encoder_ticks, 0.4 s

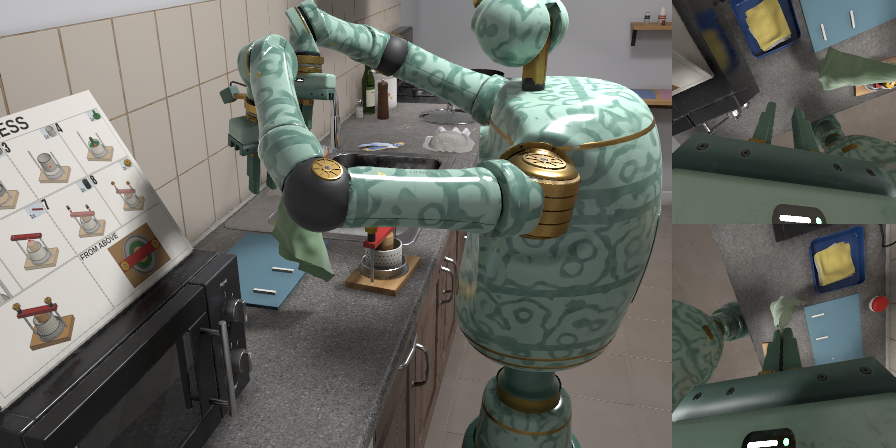R joints 114 22 -81 87 149 -116 26, 453 -42 394, 5 21 -98, 99 -13 2, 2. L joints 101 33 -68 97 141 -130 71, 477 134 363, 16 -13 -98, -65 -76 -1, 24. Torso joints 431. Base. Camera 128 1126 726, 20 -90 -39, -98 -21 -4
3341,2299,1124,3041,3744,734,2340,2,3193,2425,1269,3147,3655,565,2858,24,431,0,0,2048

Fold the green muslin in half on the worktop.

3322,2276,1150,3005,3770,668,2207,0,3142,2458,1321,3214,3607,606,2824,24,431,0,0,2048
